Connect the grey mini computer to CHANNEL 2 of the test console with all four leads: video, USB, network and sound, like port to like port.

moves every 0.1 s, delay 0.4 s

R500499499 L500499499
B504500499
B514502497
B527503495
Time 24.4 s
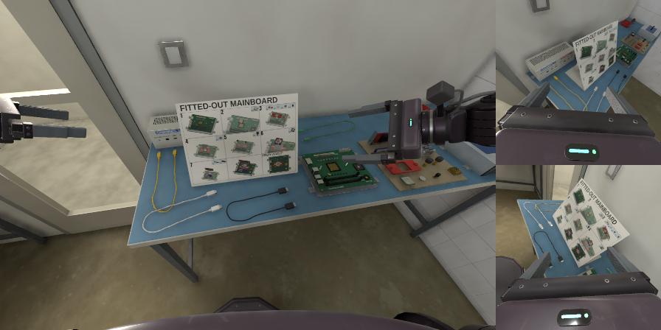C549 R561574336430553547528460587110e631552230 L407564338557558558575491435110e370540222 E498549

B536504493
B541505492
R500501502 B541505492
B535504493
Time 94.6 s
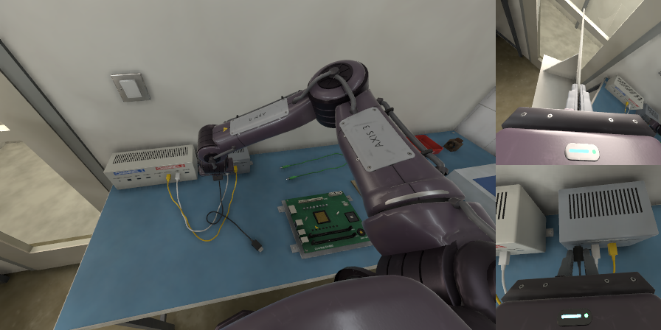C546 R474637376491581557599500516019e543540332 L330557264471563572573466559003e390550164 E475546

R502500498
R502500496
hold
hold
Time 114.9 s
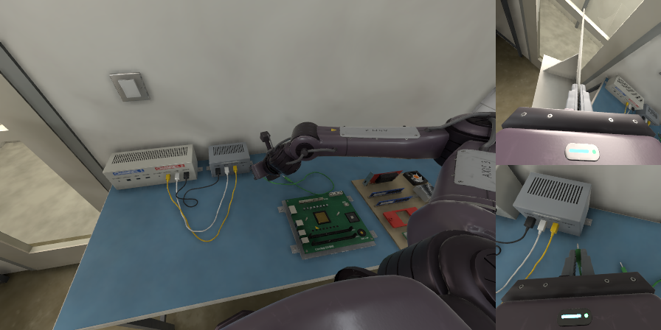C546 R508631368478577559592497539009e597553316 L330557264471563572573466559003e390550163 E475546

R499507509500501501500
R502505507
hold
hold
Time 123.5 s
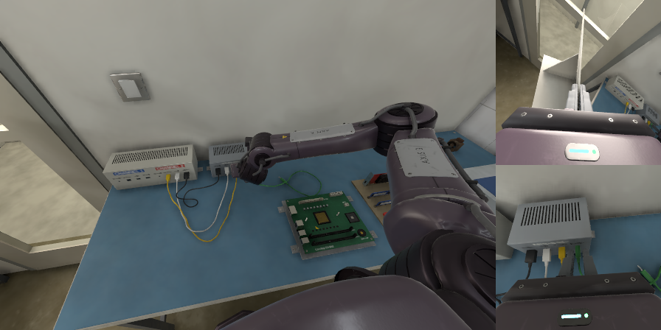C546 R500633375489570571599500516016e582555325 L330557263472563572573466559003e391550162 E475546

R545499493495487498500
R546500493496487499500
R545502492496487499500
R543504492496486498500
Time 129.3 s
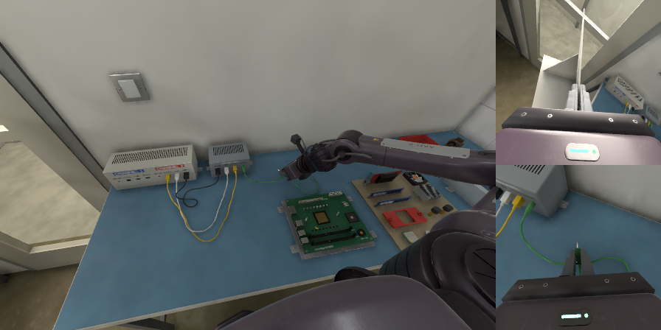C546 R534634373465580550578495563009e614555296 L330557264471563572573466559003e390550163 E475546

R448489503514500503500
R448491500512501504500
R447493498510503505500
R448494495507505506500e451508527
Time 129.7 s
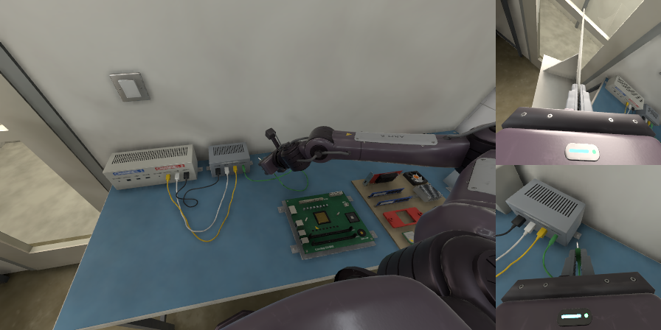C546 R512626378467567567575476561009e603554310 L330557264472563572573466559003e390550163 E475546

R449494491504506507500e450510523
R449493488500508507500e447518519
R451495486497509507500e447529512
R452498483495510507500e446541504
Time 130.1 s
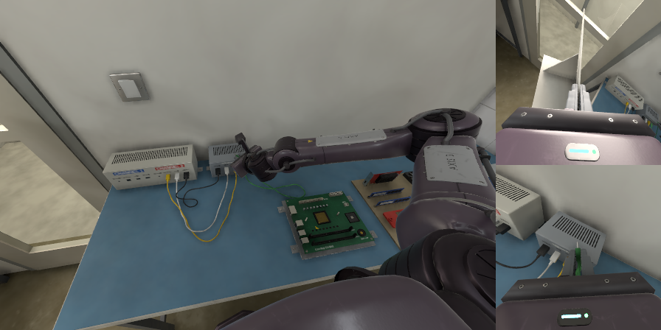C546 R488623379466553578578470554009e584557324 L330557263471563572573466559003e390550163 E475546

R452502480492511507500e442548496
R453505477488512506500
R455506475486512504500
R457507471485511503500
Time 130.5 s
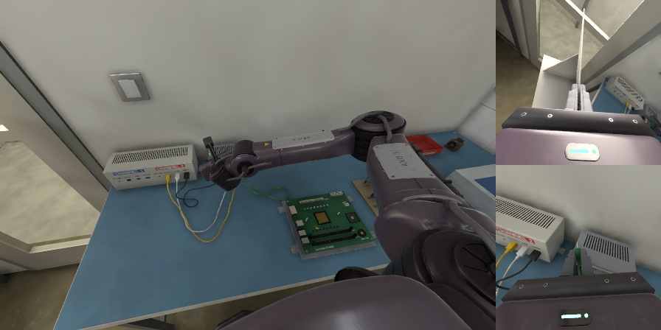C546 R465621374471550581587479544009e562569329 L330557263472563572573466559003e391550162 E475546

R458507468484511502500
R459510466483510500500
R462513467485508499500
R470515479489505499500
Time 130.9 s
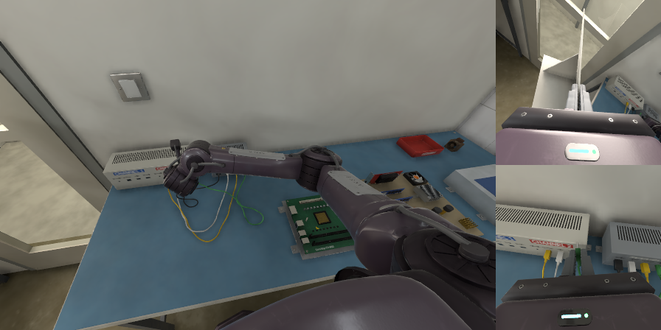C546 R444624365480563575595494530009e534590320 L331557263472563572573466559003e391550162 E475546

R480515494493503500500
R490514507
R496511515
R500507514500500501500
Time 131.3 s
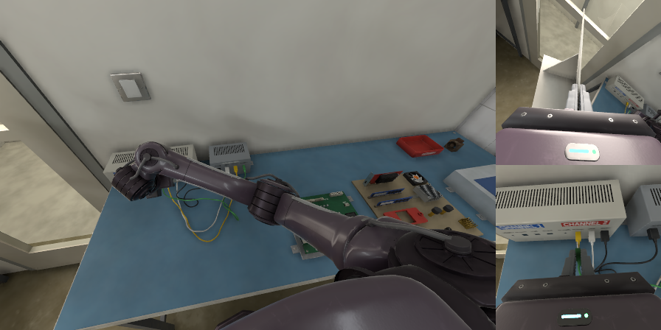C546 R426630352490579560598499517009e511592308 L331557263472563572573466559003e391550163 E475546

R501503509
R501500504
hold
hold
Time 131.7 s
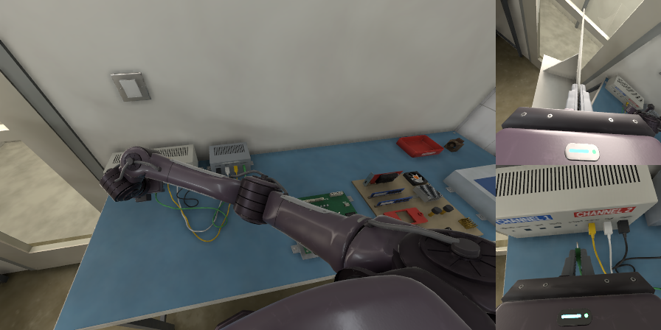C546 R421636355492582557599499515009e508587309 L331557264471563572573466559003e391550163 E475546

hold
hold
hold
hold
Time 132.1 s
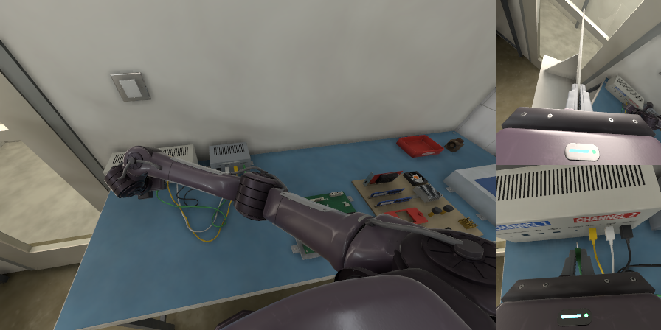C546 R421637357491582557599500515009e509587310 L331557263471563572573466559003e391550163 E475546

R502499498
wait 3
R502499499
hold
hold
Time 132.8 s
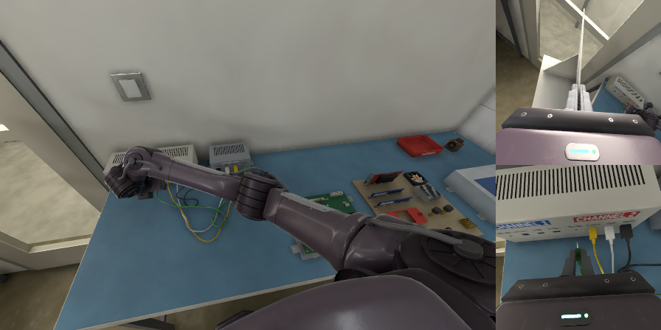C546 R421637356491582557599500515009e509587310 L331557263472563572573466559003e391550163 E475546

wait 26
R501499505
R500499510501501501500
R499499512502501501500
R499499512
R499499510
R500499508
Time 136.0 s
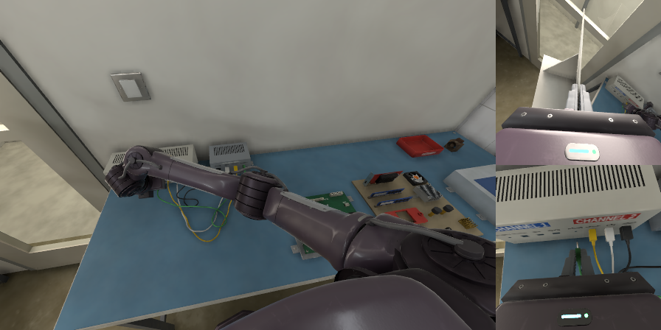C546 R421637359492582557599500515009e508585310 L331557263471563572573466559003e391550163 E475546

R500498508
R500498512
R500500513
R500499514
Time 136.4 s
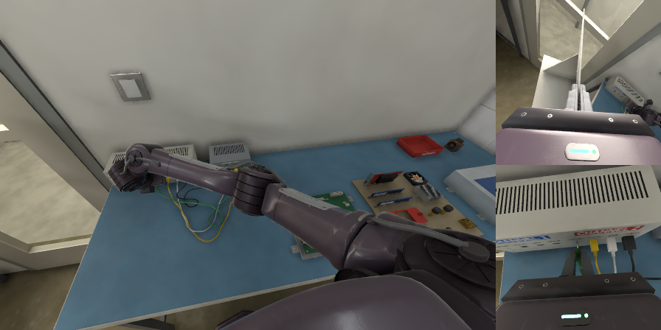C546 R420637363492581558599500514009e507583311 L331557264472563572573466559003e391550163 E475546

R500499514
hold
R502500504
R503500500
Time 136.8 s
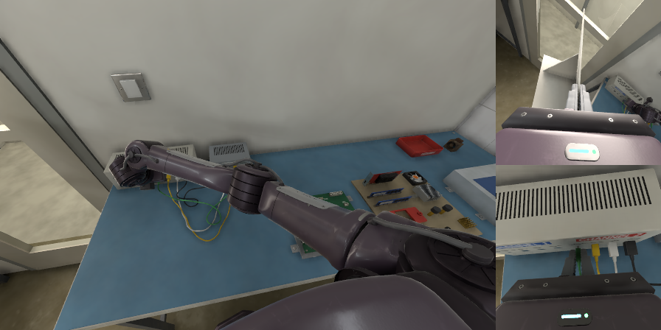C546 R419637367492582557599499515010e504580312 L331557264471563572573466559003e390550164 E475546

R503500498
R503500497
R504500497
hold
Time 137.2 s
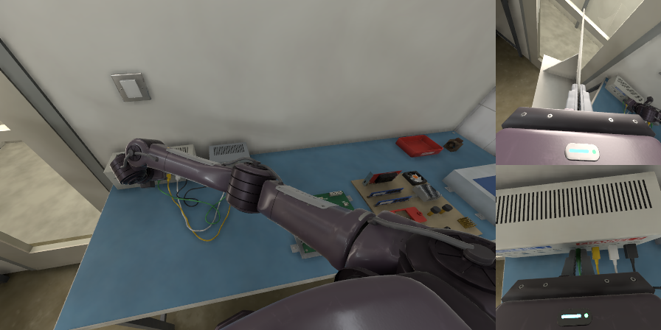C546 R419637367492582557599500514009e505580311 L331558264472563572573466559003e391550164 E475546

R503500497
hold
R503500497500500500510
R503500497500500500507
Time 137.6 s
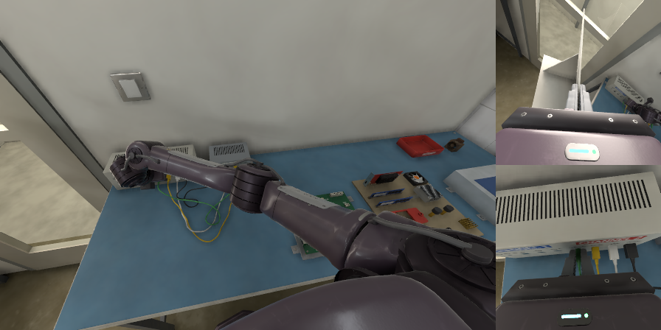C546 R419637366491581558599500515009e507581311 L331557263472563572573466559003e391550162 E475546

hold
hold
hold
hold
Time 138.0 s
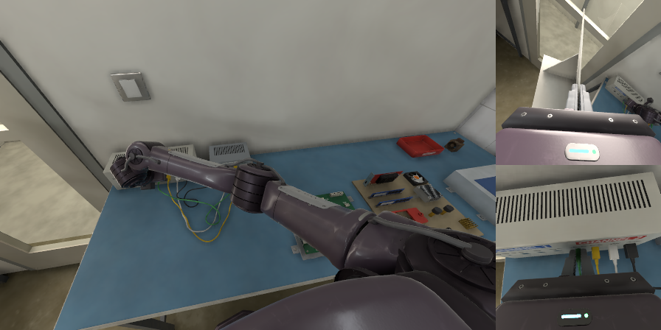C546 R419637366491580559599501515009e507581311 L331557263472563572573466559003e391550162 E475546

R502498498
R503491494
R506484489
R515480487500499500500
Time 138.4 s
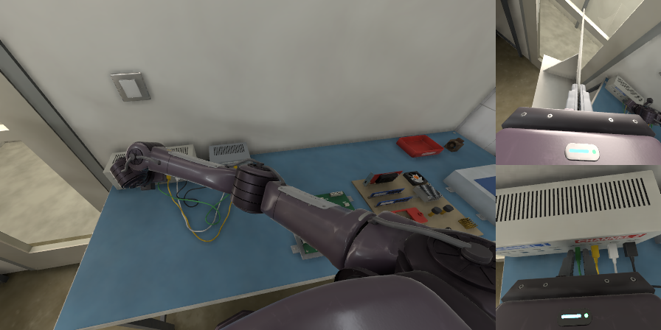C546 R420637366491580559599500514016e507581311 L331557263471563572573466559003e391550163 E475546

R526479489501498501500
R538482496502496501500
R544487501502495501500e534527504
R530493502501496501500e522512505
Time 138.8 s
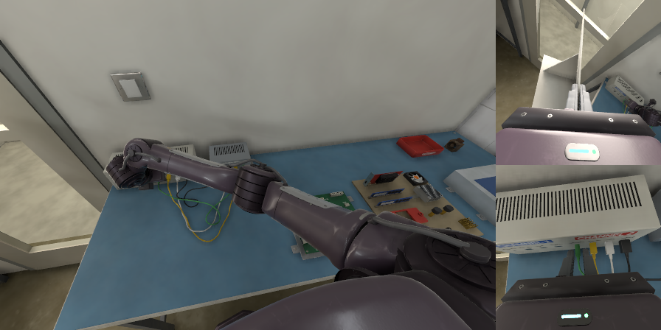C546 R422631362491580559599500515016e510584312 L331557263472563572573466559003e391550163 E475546

R511497500e504490509
Re496478512
Re496475512
Re497474512
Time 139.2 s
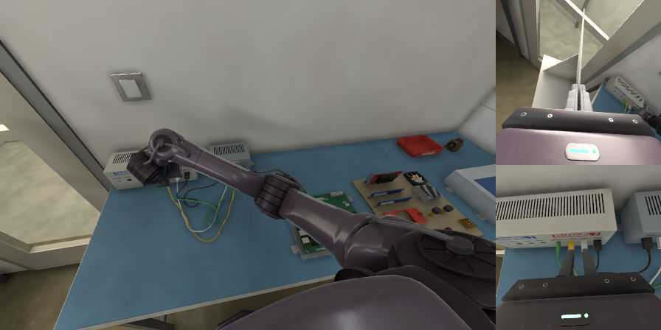C546 R436626361485579560598502522016e522593314 L331557264471563572573466559003e390550162 E475546

Re499474512
Re498473510
Re497472509
Re496472507
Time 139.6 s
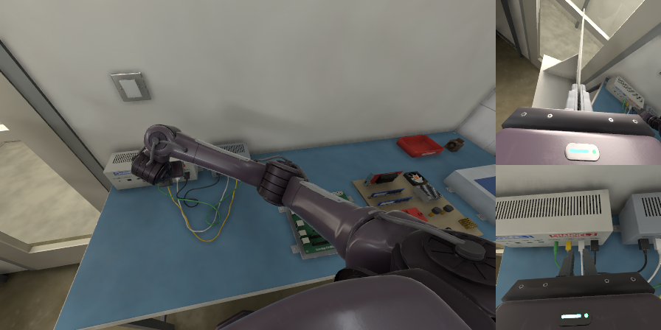C546 R436626361485578560598502522016e522584320 L331558263472563572573466559003e391550163 E475546

R511497500501499500524e507475510
R531492502502496501500e532480517
R548489503502494502500e550479519
R554489503502494502500e556483515
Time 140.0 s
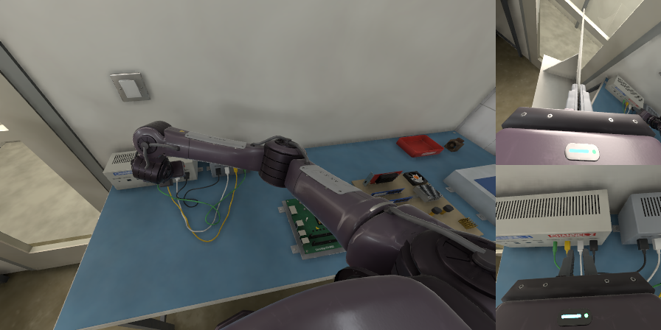C546 R436626361485578560598502522016e522572324 L331557263471563572573466559003e391550162 E475546

R553490502502494502500e559495508
R550490502503494501500e559498503
R549490503503494501500
R550490503503494502500
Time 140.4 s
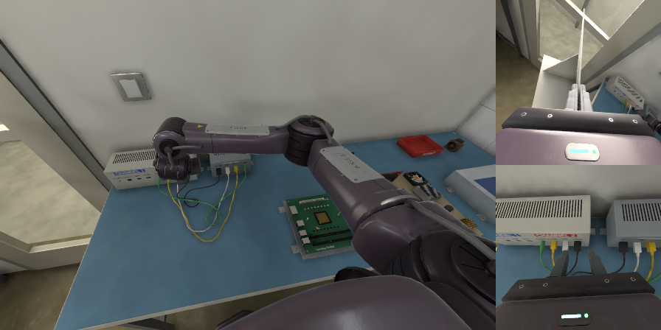C546 R454622362479576562596503528040e542563331 L331557263471563572573466559003e391550162 E475546

R552490504504494502500
R552491503504495502500
R551490503503495502500
R551490503503494501500
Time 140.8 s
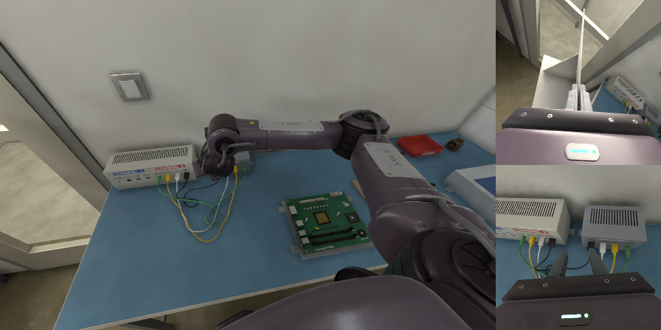C546 R475618363472572563593504537040e570562329 L331558263472563572573466559003e391550162 E475546

R551490503504494501500
R551490504504494502500
R551490504504494502500
R552491503504494502500
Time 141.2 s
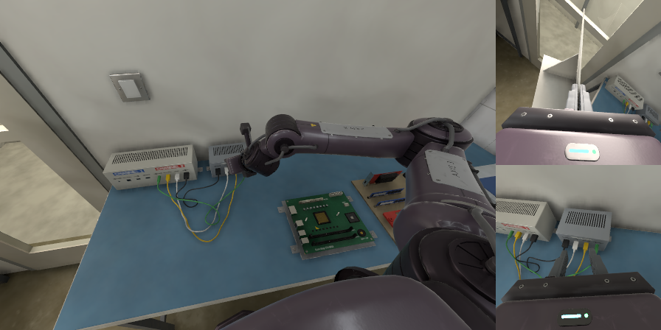C546 R497614364465568564589503545040e598559314 L330557263471563572573466559003e390550162 E475546

R552491503504494502500
R552490504504495502500e521487445
R552490504504495502500e515491448
R551491503505494502500
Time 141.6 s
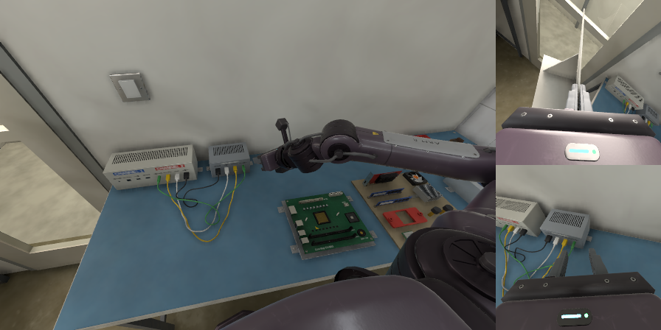C546 R519610366458564564585503553040e618554289 L330557263471563572573466559003e390550163 E475546

R545492503504495502500
R534495502502497501500
R520496501502498500500
R508498500
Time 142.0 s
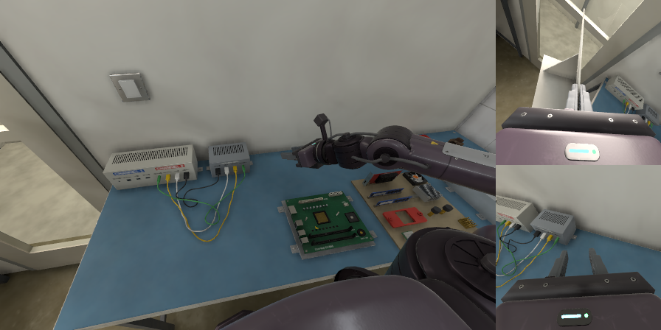C546 R542606367450558565580501560040e624549266 L330558264471563572573466559003e390550163 E475546

hold
R501500499
hold
hold
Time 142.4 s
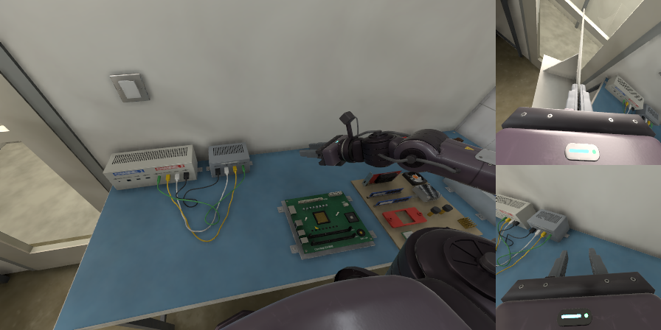C546 R551604367448556565578500563040e624547259 L330558264471563572573466559003e390550163 E475546

hold
R500500500
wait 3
L514498506500504500500
L528498513500508499500
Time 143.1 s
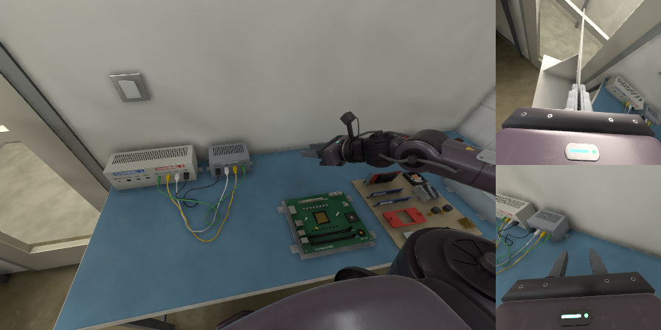C546 R551604367448556565578500563040e624547259 L330558264471563572573466559003e390550163 E475546

L540498519501511498500
L547498523501513498500e496505504
L550498525500514498500
L551499525500514498500
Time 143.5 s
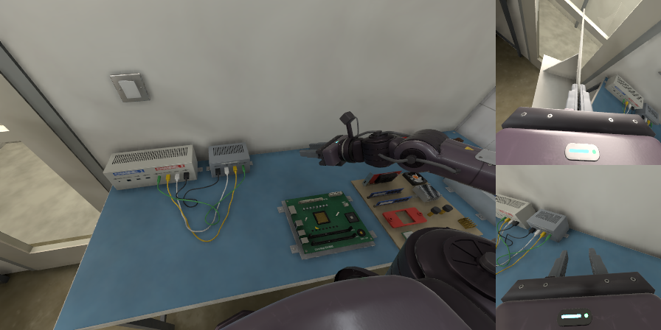C546 R551604368448556565578500563040e625547259 L334558266475564573576466556003e390550163 E475546

L554500526500515497500
L558499526501517497500
L561500525501517498500
L562501522500517498500
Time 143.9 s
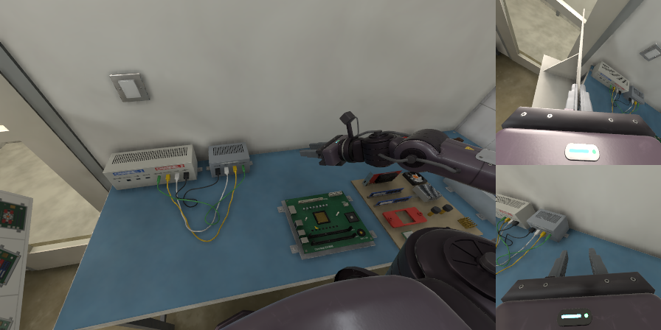C546 R551604367448556565578500563040e624547259 L354557276492564576584463540003e387551166 E475546

L562503519500520498500
L563505517499523498500
L563507513499526498500
L563509509499528498500
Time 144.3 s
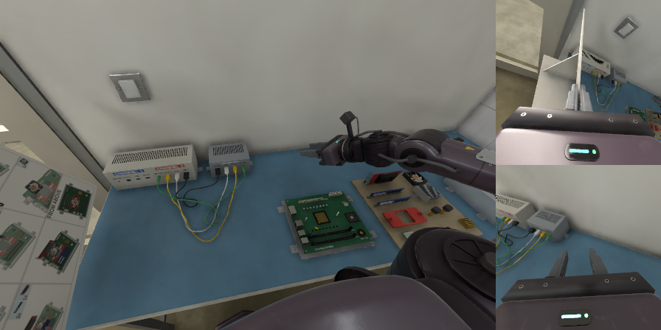C546 R551604367448556565578500563040e624547259 L380558287513564576590460519003e383551171 E475546

L564511505498530499500
L564512503498530499500
L564513501499530499500e487502545
L563513499499530499500e490500549
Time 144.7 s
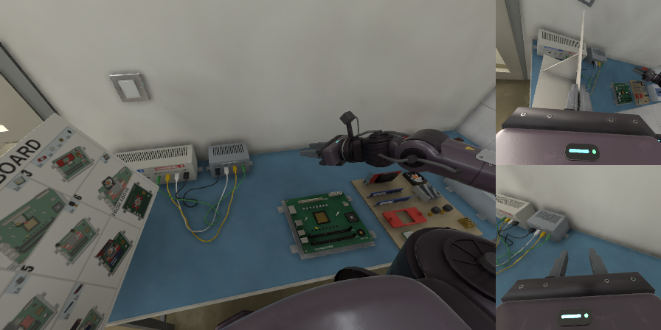C546 R551604367448556565578500563040e624547259 L408561293541565564589458486003e377551183 E475546

L563512498498530499500e493500559
L562513498498530499500e498502566
L561513498498530499500e505500570
L559514497498530499500
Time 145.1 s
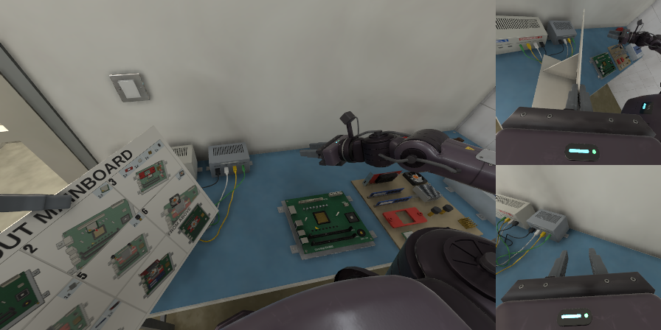C546 R551605367448556565578500563040e624547258 L436568294565566537574456448003e372552203 E475546

L556515497498528499500
L550517497498526499500
L535521498498518499500
L520524498499510499500
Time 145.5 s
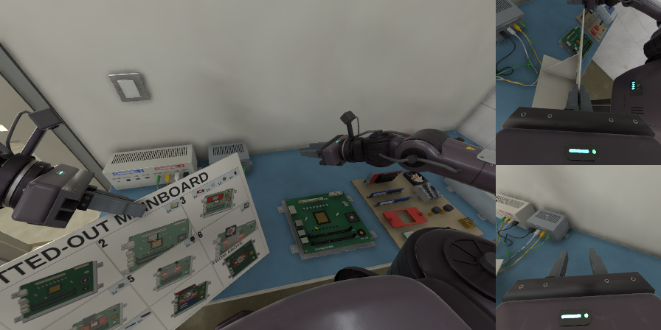C546 R551604367448556565578500563040e624547258 L463573293575566501542454422003e375551234 E475546

L507521497
L500514498
L498507500
L499501504
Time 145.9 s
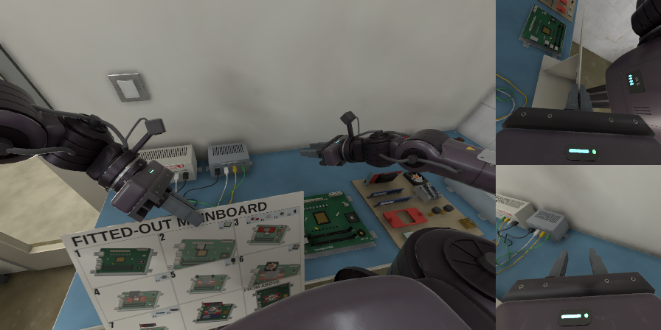C546 R551605367448556564578500563040e624547257 L482583292571565474513451414003e383552253 E475546

L498500514
L496499524
L494499532e513479515
L492499535e517475516
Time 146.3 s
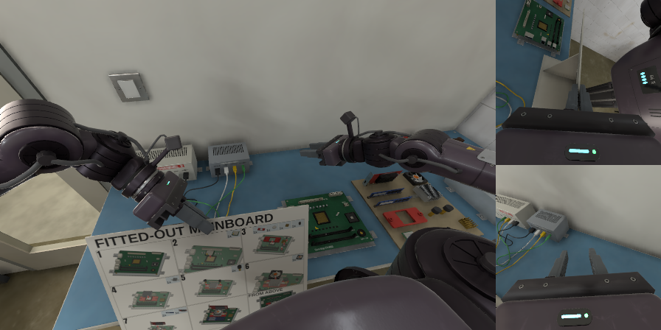C546 R551604367448556565578500563040e624547258 L483588293571565473512451414003e385553254 E475546

L491499537
L493499537
L493499537e526477520
L493499536e529475519
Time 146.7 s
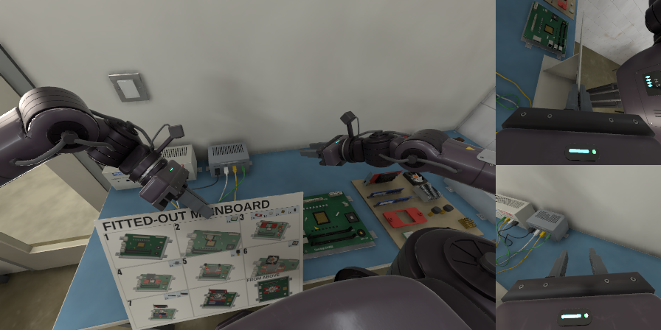C546 R551604367448556565578500563040e624547258 L482588304571565472512450414003e390546260 E475546

L493499534
L494499531
L494499530
L494499530
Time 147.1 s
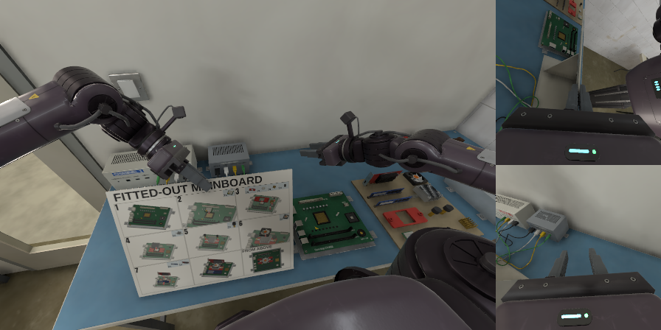C546 R551604367448556565578500563040e624547258 L479588321571564472512450414003e401537269 E475546

L494499526
L495499522
L496499518
L496499515
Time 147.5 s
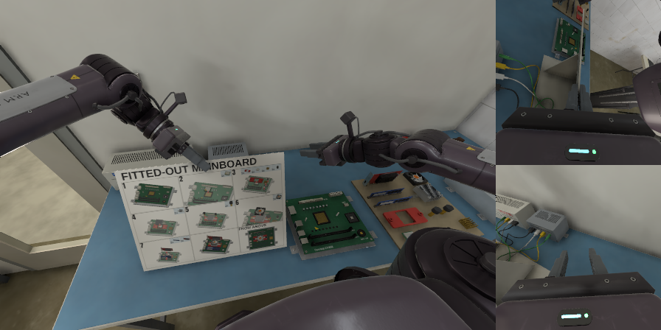C546 R551604367448556565578500563040e624547258 L476588336571564472512450414003e416532276 E475546

L497499510
L498499506
hold
L499498499
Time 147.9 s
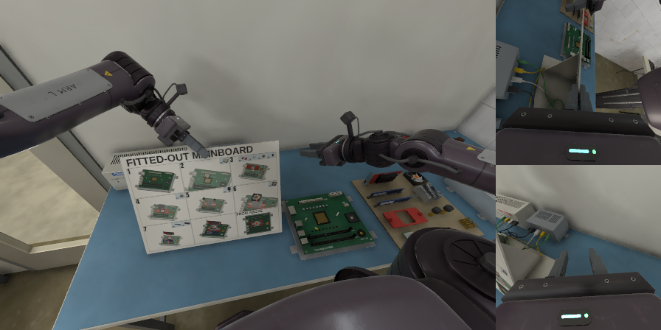C546 R551604367448556565578500563040e624547257 L475588346571564473512450414003e427532280 E475546

hold
hold
hold
hold
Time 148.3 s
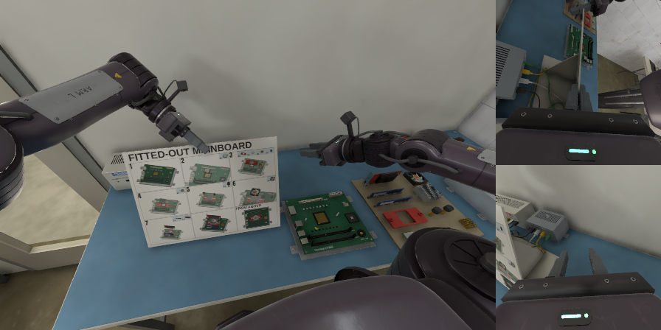C546 R551604367448556565578500563040e624547257 L474588349571564473512450414003e429533281 E475546

L499499498500501500537
hold
hold
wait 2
L500500497
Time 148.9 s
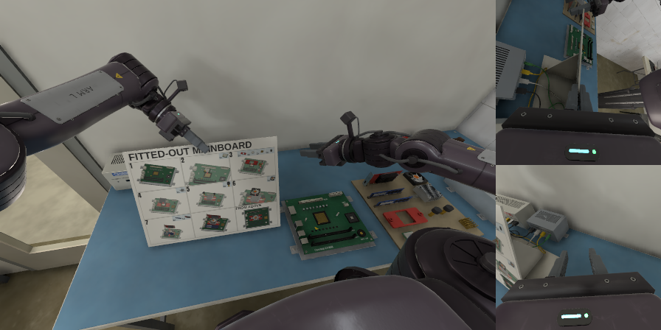C546 R551604367448556565578500563040e624547257 L474588349571564472511450414003e429533281 E475546

hold
hold
L496497499
L489490501
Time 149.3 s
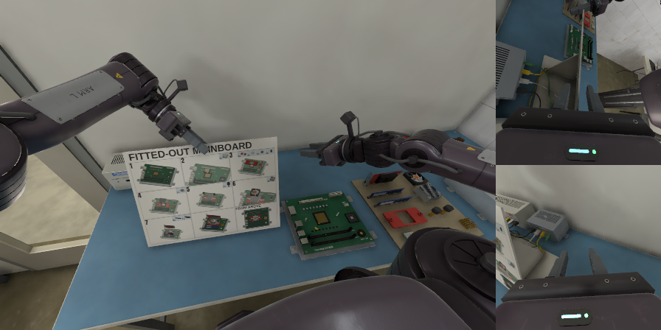C546 R551604367448556565578500563040e624547257 L474588349571564472511450414040e429533281 E475546

L481482502500499500500e498496498
L474477501e490493495
L470476495500496500500e479486488
L470480481500488500500e457478474
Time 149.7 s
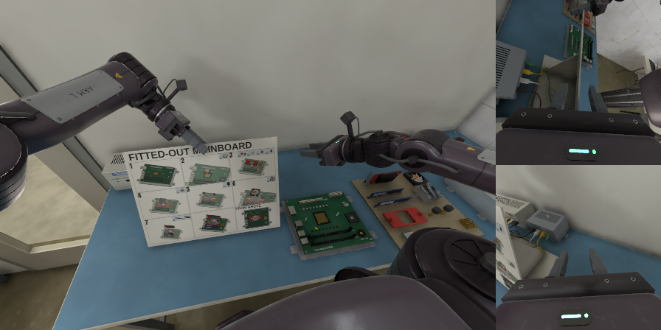C546 R551604367448556565578500563040e624547257 L472586350571564472511450414040e430533281 E475546

L473483469501483500500e439480460
L475484461501483500500
L478486463500484500500
L484490472499488500500
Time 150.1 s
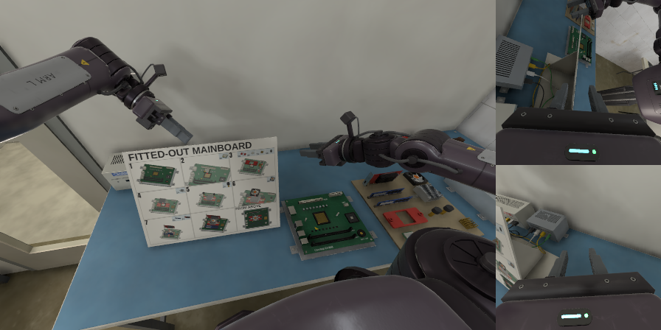C546 R551604366448556564578500563040e624547257 L460577348573565479519450416040e417525274 E475546

L491494483499493500500
L497497493500497500500
hold
hold
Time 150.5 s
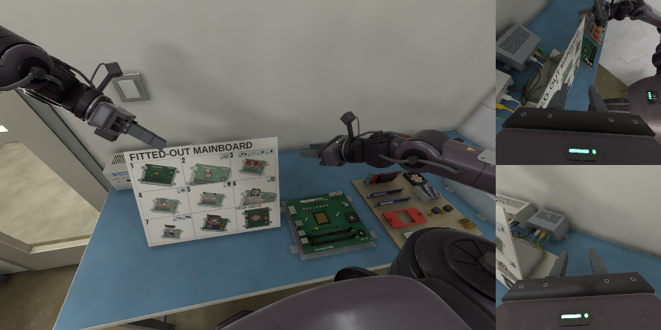C546 R551604367448556565578500563040e625547258 L451572335576565497538451422040e392527256 E475546

hold
hold
hold
hold
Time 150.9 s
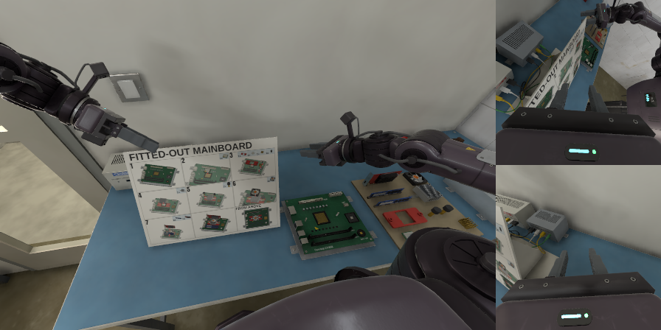C546 R551605367448556564578500563040e624547258 L450571333576565499541451423040e389527253 E475546

hold
hold
hold
hold
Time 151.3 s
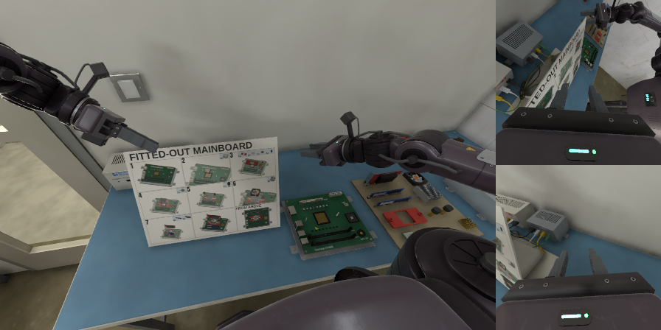C546 R551605367448556565578500563040e624547258 L450571333576565499541451423040e389527253 E475546

hold
hold
hold
hold
